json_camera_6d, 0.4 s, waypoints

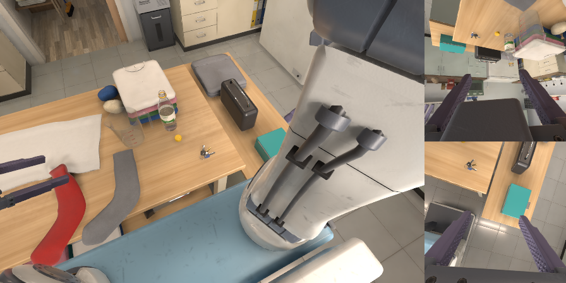R 210 -79 501, -15 25 96, 79 -55 27, 80. L -362 64 486, 46 -21 86, -83 -45 33, 80. Camera 1661, 0 -55 -83
{"right": {"position": [0.210, -0.079, 0.501], "rotation": [-0.595, -0.796, 0.116, 0.791, -0.552, 0.265], "gripper": 0.080}, "left": {"position": [-0.362, 0.064, 0.486], "rotation": [-0.318, 0.868, 0.381, -0.830, -0.449, 0.330], "gripper": 0.080}}

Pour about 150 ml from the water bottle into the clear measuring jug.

{"right": {"position": [0.210, -0.079, 0.501], "rotation": [-0.594, -0.796, 0.116, 0.790, -0.552, 0.266], "gripper": 0.080}, "left": {"position": [-0.312, 0.034, 0.590], "rotation": [-0.827, 0.508, 0.240, -0.430, -0.848, 0.311], "gripper": 0.080}}
